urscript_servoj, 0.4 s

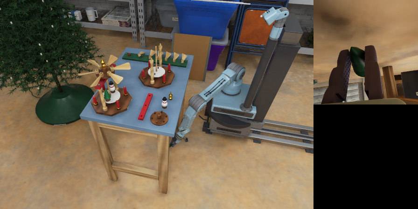R joints -56 95 -11 87 7 -37 32, 433 384 46, 39 35 -85, -65 76 1, 19. Torso joints 90. Base. Camera 261 1422 1580, 20 -68 -71, -96 -27 -2
servoj([-0.9836, 1.6592, -0.2002, 1.5147, 0.1183, -0.6522, 0.5624])
rq_move(186)
set_torso([0.090])
set_base([0.000, 0.000, 0.0000])

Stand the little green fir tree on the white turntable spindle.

servoj([-1.0963, 1.5911, -0.1677, 1.5600, 0.0147, -0.6688, 0.5192])
rq_move(255)
